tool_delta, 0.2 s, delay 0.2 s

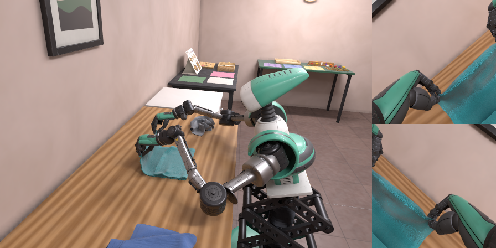R -143 628 1377, -40 92 -2, -92 -40 -3, 0, tips 15 38 125, 24 53 126, 9 53 126, -11 43 56, -22 42 51. L -184 628 1127, -37 92 12, 87 39 -31, 0, tips 16 -39 125, 26 -51 126, 8 -51 126, -10 -43 56, -22 -42 51. Base. Camera 1540, 1 39 92, 100 -3 0

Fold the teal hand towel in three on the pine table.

R502492491494501498500t502523490i497487495m497488493r500500500l501499500 L503509491505501502500t501478491i495512495m497510494r500500500l500500500 B500500500
